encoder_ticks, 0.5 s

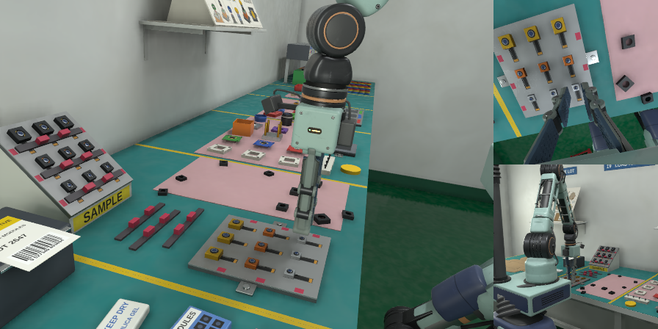R joints -26 25 -3 123 3 31 20, 396 162 52, 1 1 -100, 2 -100 -1, 23. Torso joints 307. Base. Camera 330 708 330, 28 -90 -34, -94 -32 8
1747,2335,2013,3449,2079,2401,2281,23,307,0,0,2048

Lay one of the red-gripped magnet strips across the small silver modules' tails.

1758,2359,2014,3393,2078,2433,2272,63,307,0,0,2048
